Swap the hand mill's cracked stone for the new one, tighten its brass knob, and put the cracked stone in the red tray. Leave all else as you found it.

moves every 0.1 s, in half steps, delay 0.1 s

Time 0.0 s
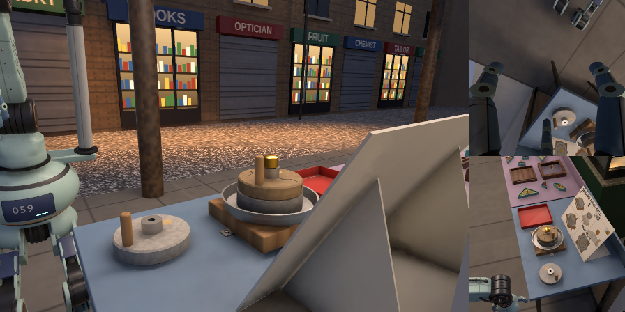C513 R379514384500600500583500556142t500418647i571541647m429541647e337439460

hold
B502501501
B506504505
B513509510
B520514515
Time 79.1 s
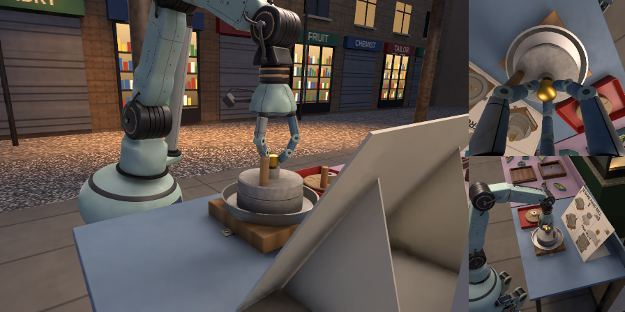C513 R523535395500600500563500577026t500479646i518509647m482512647e465439452

R500500500500604500500i482492490m517486490
R500498500500602500500
R500498498500604500500
R500500498500604500500
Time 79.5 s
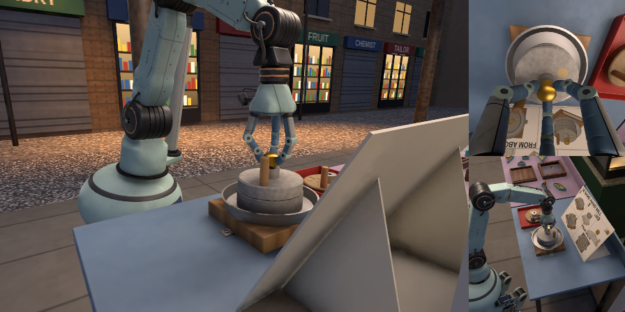C513 R523535395500600500599500511026t500479646i517510647m482512647e465439452

R500498500500604500500
R498498500500606500500
R498498500500604500500
R498498500500604500500i481493490m516486490
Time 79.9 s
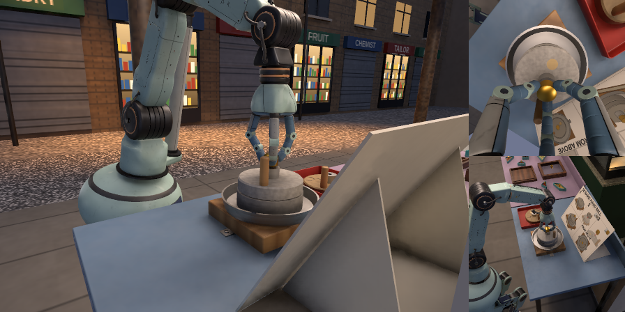C513 R523535395500600500578500437026t500479646i518510647m482512647e465439452

R498500500502604500500
R498500500500604498500
R498498500500604500500
R498498500500604500500
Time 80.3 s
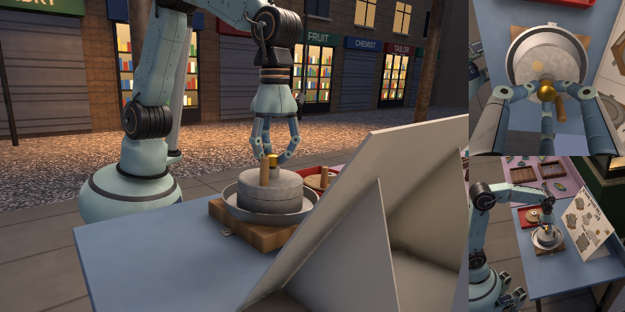C513 R523535395500600500511500401026t500479646i517510646m481511647e465439451

R498498500500602500500
R498498502500604500500
R498498502500604500500
R498498502500602500500
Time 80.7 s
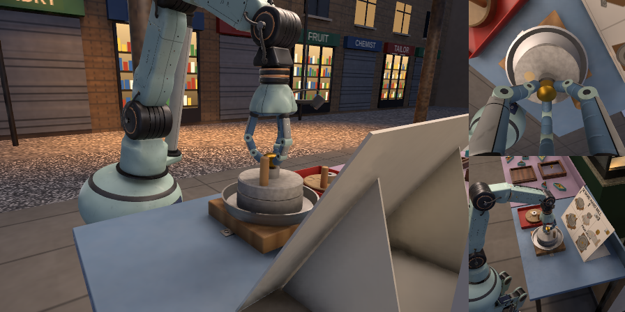C513 R523535395500600500437500422026t500479646i517511646m481511647e465439451

R498498502502604500500
R498498502502604500500
R498498502500598502500
R500498502500558502500
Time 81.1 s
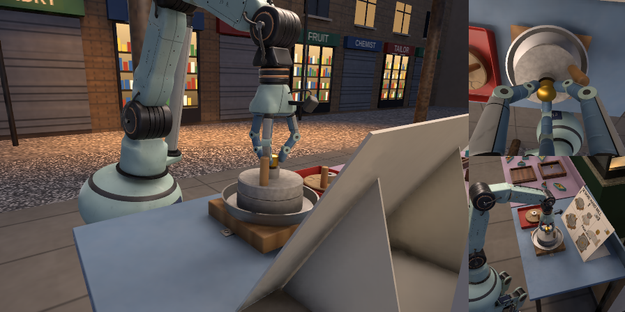C513 R523535395500600500401501489026t500479646i517511646m481511647e465439451

R500498502500522500500
hold
Ri483491491
Rt500510495i487493493m513490493
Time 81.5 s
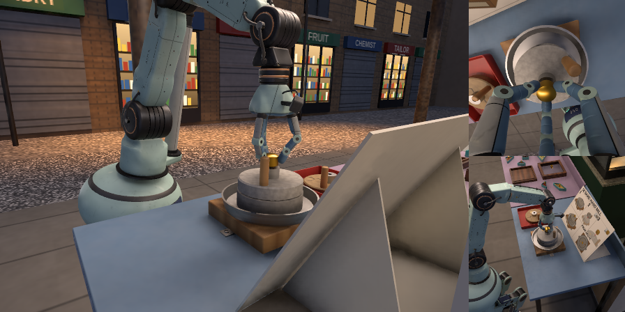C513 R523535395500600500401500516026t500479646i517511646m481510647e465439451

Rt500504499i495498498m505497498
R500494502500492500500t500499500i501501500m499501500
R500490502500466500500t500497500i502502500m497502500
R500486502500434500500t500496500i503502500m497502500
R500490500500406500500
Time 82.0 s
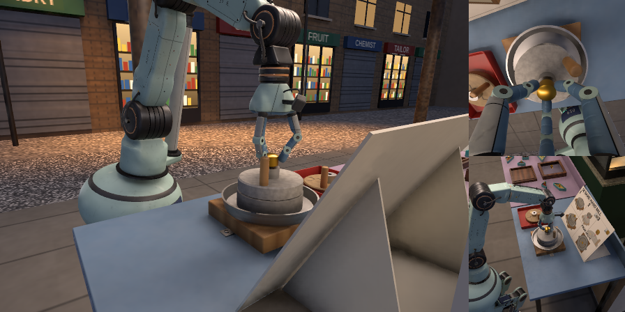C513 R523534395500600500400500506030t500477647i519513647m480511647e464439452

R500496500500390500500t500499500
R500500500500384500500i502500500
R500500500500384500500
R500500500500382500500
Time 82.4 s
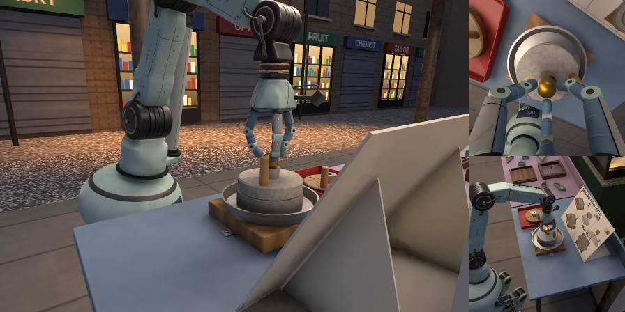C513 R523532395500600500425500434035t500474647i521513647m477513647e464439452

R500500500500382500500
R500500500500382500500
R500500500500382500500
R500500500500384498500
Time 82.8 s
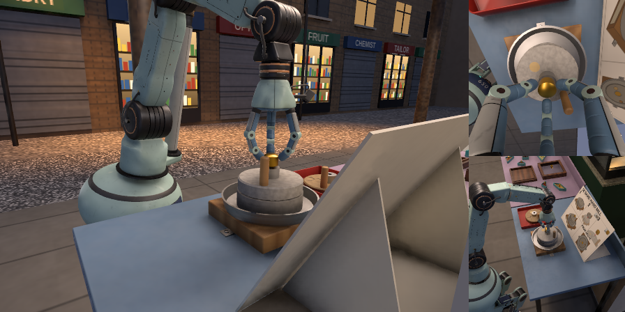C513 R523532395500600500504500400036t500474647i522513647m477513647e464439452

R500500500500384498500
R500500500500382500500
R500500500498384500500
R500500500498382500500
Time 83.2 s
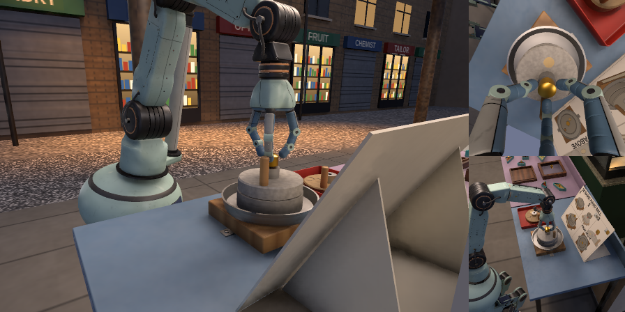C513 R523532395500600500580500440036t500474647i522513647m477513647e464439452

R500500500500382500500
R500500500500384500500
R500500500500384500500
R500500500498382500500
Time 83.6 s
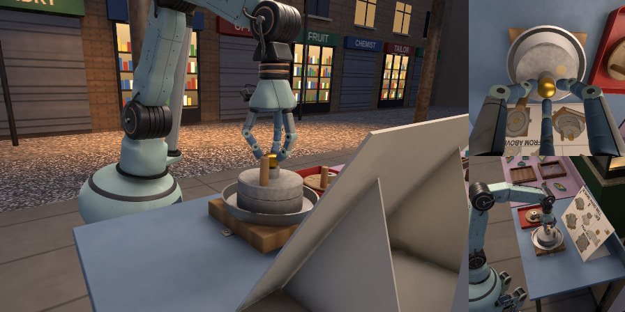C513 R523532395500600500597500524036t500474647i522513647m477513647e464439452

R500500500498382500500
R500500500500382500500
R500500500500382500500
R500500500500384500500
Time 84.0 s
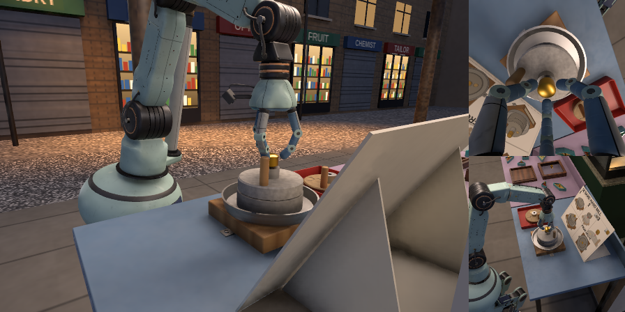C513 R523532395500600500542500591036t500474647i522513647m477513647e464439452

R500502500498386500500
R500508500498396500500
R500512500500418500500
R500510500500452500500
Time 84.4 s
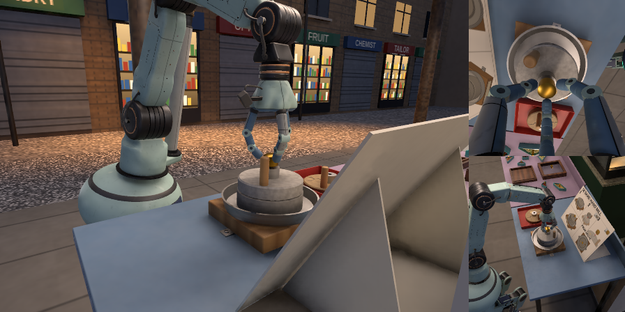C513 R523533395500600500461500592036t500474647i522513647m477513647e464439452

hold
hold
hold
Rt500505500i495497500m505497500
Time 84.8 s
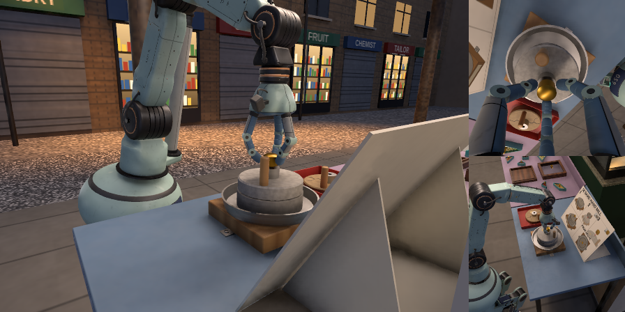C513 R523534395500600500443500582036t500474647i522513647m477513647e465439452

hold
Rt500505500m505497500
R500500500502508500500t500501499i499499499m502499499
R500500500502544500500t500506497i492495496m508495496
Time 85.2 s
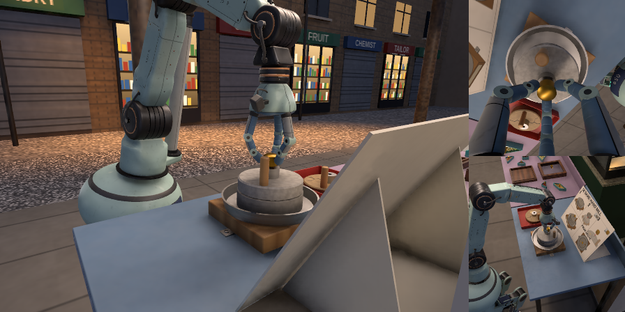C513 R523534395500600500444500583029t500478647i519512647m480511648e465439452

R500500500500582500500t500512494i485492492m514491492
R500500500500598500500t500515494i480490490m518488490
R500498500500602500500i481490490
R500498500500604500500t500514494
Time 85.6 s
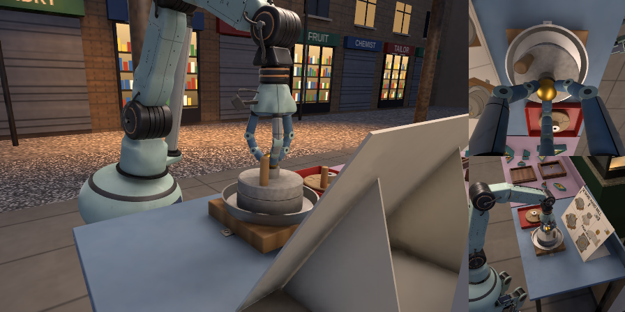C513 R523535395500600500500500600026t500479646i518510646m482511646e465439451

R500498500500604500500
R500498500500604500500
R500498500502604500500
R500498500502604500500
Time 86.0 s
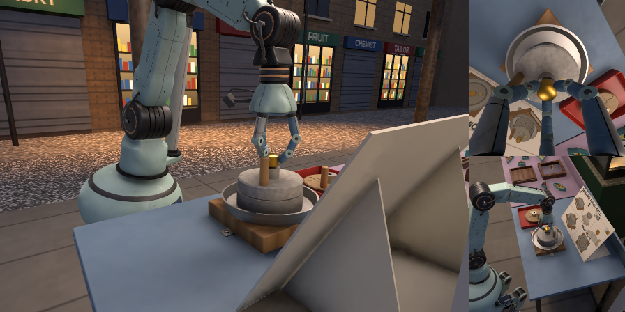C513 R523535395500600500570500571026t500479646i518511646m482511646e465439452

R500498500500604500500
R500500500500604500500
R500500500502604500500
R500498500502604500500
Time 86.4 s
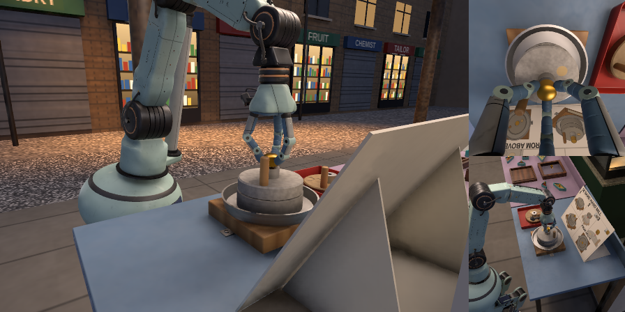C513 R523535395500600500600500500026t500479646i518511646m482511646e465439452

R500498500500604502500
R500500500500604502500
R500500500500604500500
R498498500500604500500
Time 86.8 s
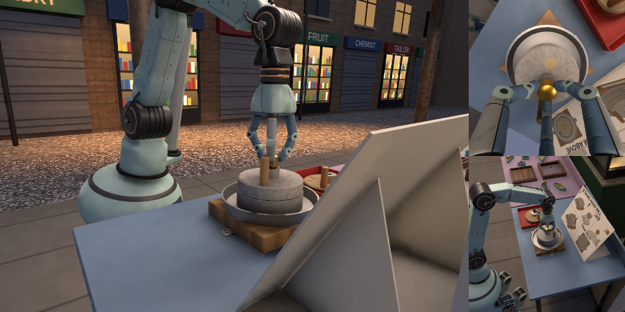C513 R523535395500600500571500430026t500479646i518511646m482510646e465439451

R498500500500602500500
R500500500500602500500
R500498500500604500500
R500500500500606500500
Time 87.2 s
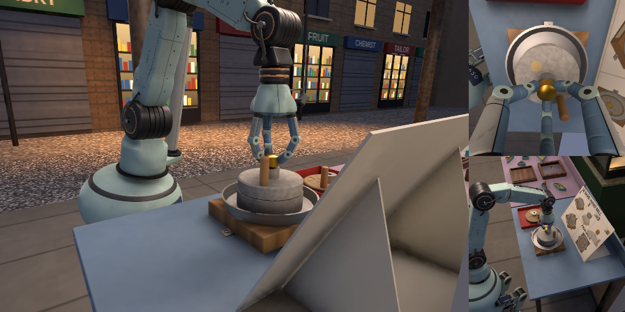C513 R523535395500600500502500400026t500479646i518511646m482511646e465439451

R498500502500606500500
R498500502500602500500
R500500500502604500500
R500500500502604500500
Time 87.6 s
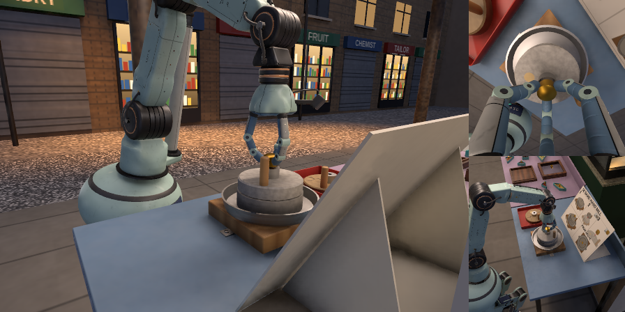C513 R523535395500600500430500428026t500479646i518511646m482511646e465439452

R500500500500602500500
R500500502500602502500
R500500502500598502500
R500500500500562500500
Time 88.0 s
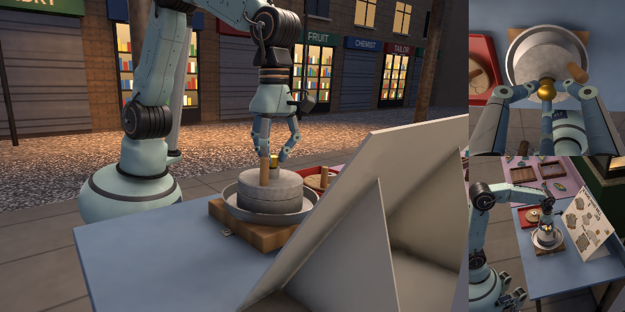C513 R523535395500600500400500497026t500479646i518510646m482510646e465439451

hold
hold
hold
R500498500t500507497i491495496m509494496
R500496500500494500500t500499500i500499500m501500500
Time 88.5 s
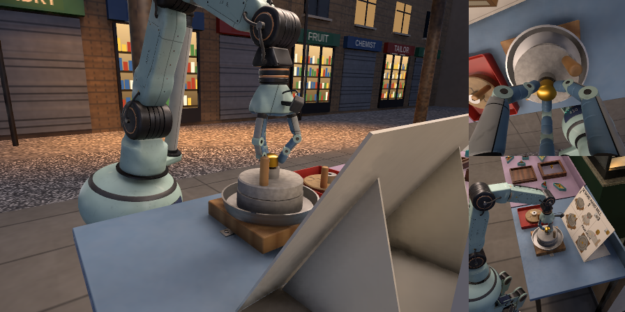C513 R523535395500600500401500515026t500479646i518511646m482510646e465439451

R500490500500468500500t500498500i502501500m498501500
R500484500500436500500t500497500i503502500m497502500
R500488500500406500500
R500498500500390500500
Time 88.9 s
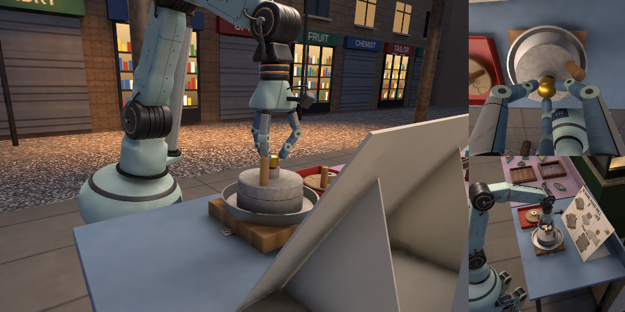C513 R523533395500600500402500481032t500476646i520512646m479512647e464439452

R500500500500384500500t500499500i501500500
R500500500500384500500i501500500
R500500500500384500500t500499500
R500500500500384500500
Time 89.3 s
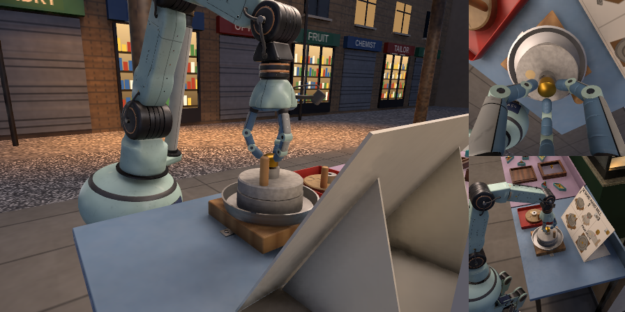C513 R523532395500600500451500413034t500475646i522513646m478512647e464439452

R500500500500382498500
R500500500500380498500
R500500500500382500500
R500500500498382500500
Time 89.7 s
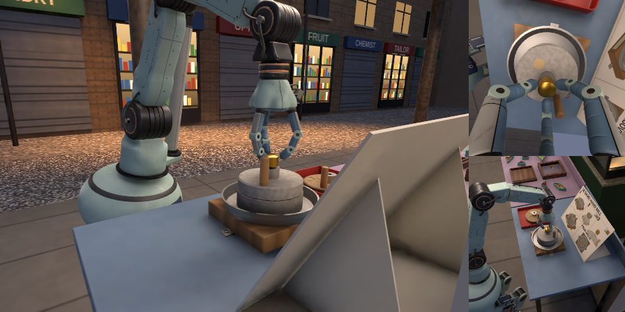C513 R523532395500600500537500407035t500474646i522513647m478512647e464439452

R500500500500384500500
R500500502500384500500
R500500500500384500500
R500500500498382500500
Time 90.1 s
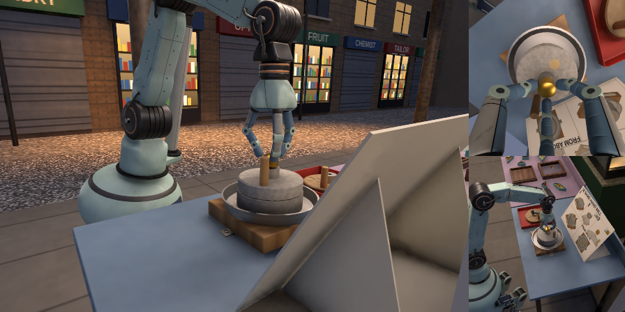C513 R523532395500600500595500470035t500474646i522513647m478512647e464439452

R500500500498382500500
R500500500500382500500
R500500500500384500500
R500500500500382500500
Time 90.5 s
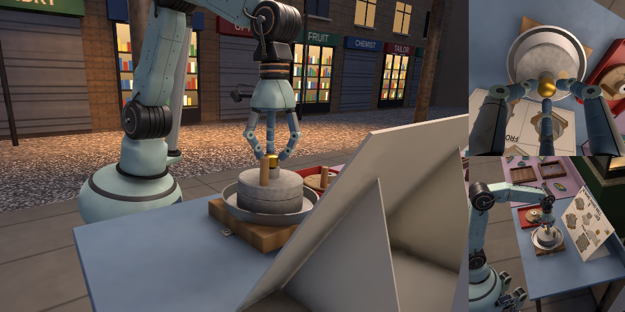C513 R523532395500600500584500555035t500474646i522513647m478512647e464439452

R500500500500382500500
R500500500500382500500
R500500500500382498500
R500502500498384498500
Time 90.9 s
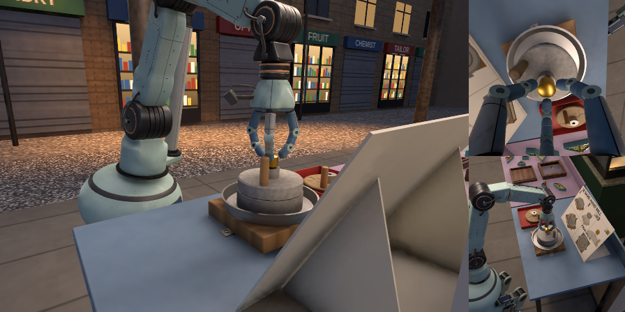C513 R523532395500600501511499599035t500474646i522513647m478512647e464439452

R500508500498398500500
R500512500500418500500
R500510500500454500500
R500504500500484500500
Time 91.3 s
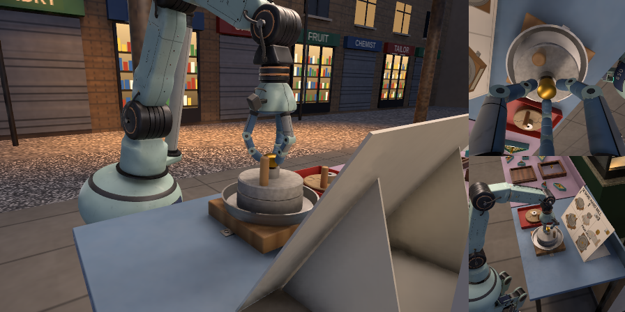C513 R523534395500600500445500584035t500474646i522513647m478512647e465439452

hold
hold
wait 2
Rt500505500i496498500m505497500
hold
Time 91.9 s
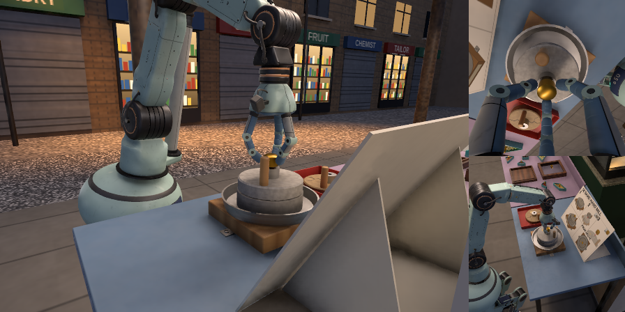C513 R523534395500600500443500582035t500474646i522513647m478512647e465439451

R498500500500502500500t500505500i496498500m505497500
R498500500500510500500t500501500i499499500m502499499
R500500500500544500500t500506498i493496497m509495496
R500500500500580500500t500512495i486492493m515491492
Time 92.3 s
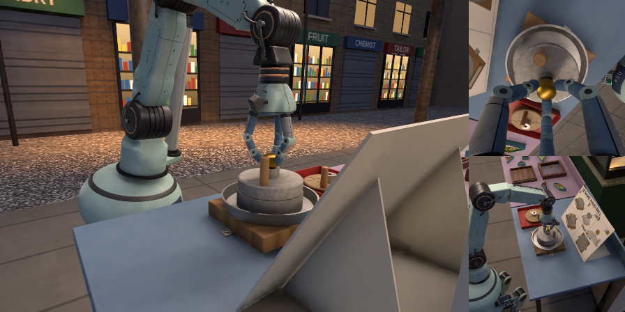C513 R523534395500600500449500586029t500477647i520511647m481511647e465439452

R500500500500596500500t500515493i482491490m518488489
R500500500500602500500
R500500500500604500500m517488490
R500498500500604500500
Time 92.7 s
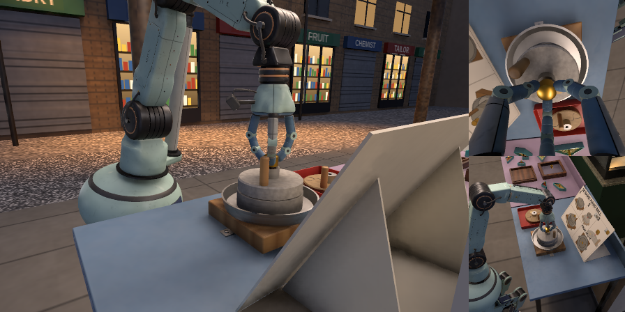C513 R523535395500600500520500598026t500479646i518510646m483511646e464439452

R498498500502604500500
R498500500502604500500
R498500500502604502500
R500498500500606502500
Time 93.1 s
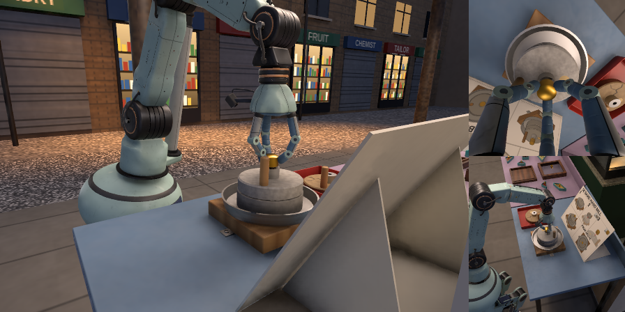C513 R523535395500600500583500556026t500479646i518511646m482511646e464439452

R500498500500602500500
R498498500500602500500i484491492m516487490
R498500500502606500500
R500500500502604500500
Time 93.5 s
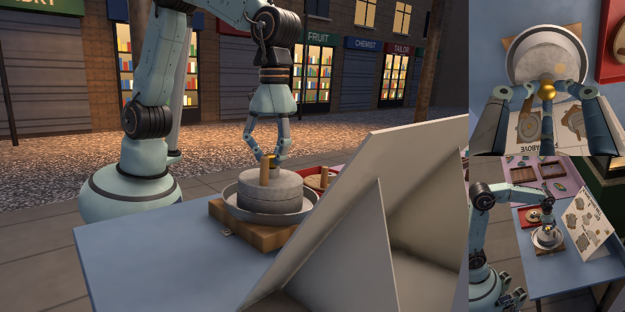C513 R523535395500600500598500481026t500479646i518511646m483511646e465439452

R498498500500602500500
R498498502500602500500
R500500502500606500500
R500500500500604500500
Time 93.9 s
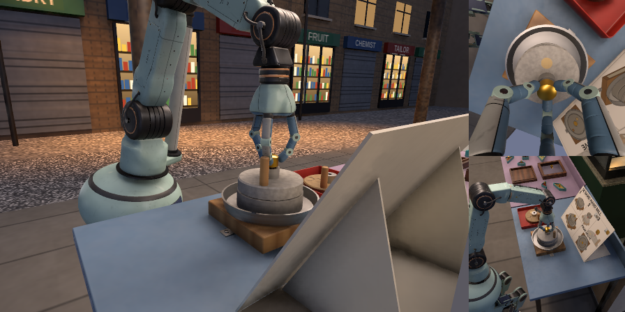C513 R523535395500600500556500417026t500479646i518511646m483511646e465439452

R500498500500604500500i483492491m516486490
R500500500502604500500
R500500502502606500500
R498498502500604500500
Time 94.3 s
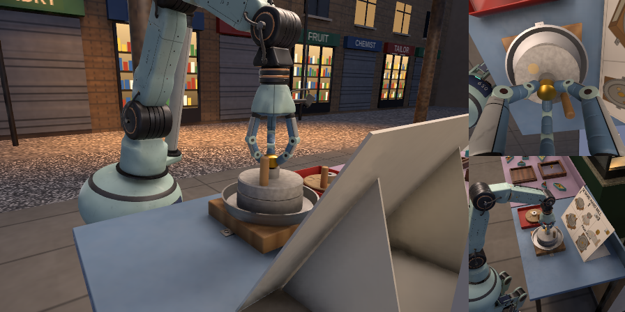C513 R523535395500600500482500402026t500479646i518511646m482511646e465439451

R500498502500604500500
R500500502500602500500
R500500500500602500500
R500498500500604500500
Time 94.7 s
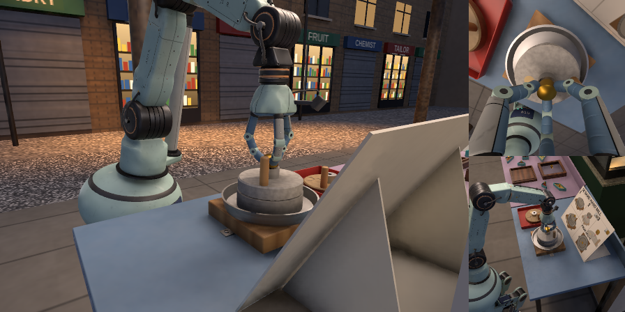C513 R523535395500600500418500443026t500479646i518511646m482511646e465439451

R500498502500604500500
R500500502500596500500
R500500500500562500500i484491492m515486491
hold
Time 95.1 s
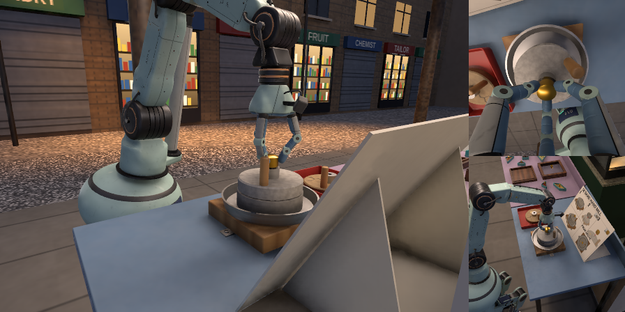C513 R523535395500600500401500512026t500479646i518511646m482510646e465439451

hold
R500498500500500500500
Rt500511495i488494494m512490493
Rt500504498i496498498m504496498
R500496500500494500500t500499500i501501500m499501500
R500490500500466500500t500497500i503502500m497502500
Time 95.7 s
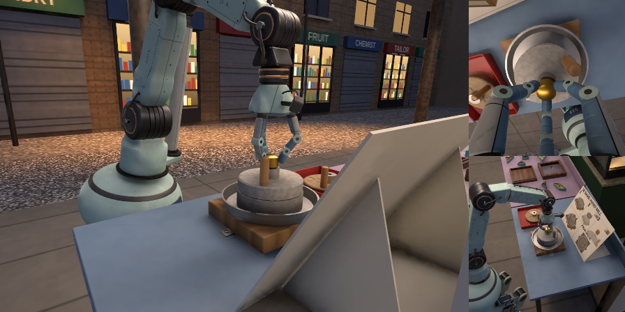C513 R523535395500600500401500516027t500478646i518511646m482510647e465439451

R500486500500436500500
R500490502500412500500t500498500
R500496500500396500500t500499500m498501500
R500500500500388500500i501500500
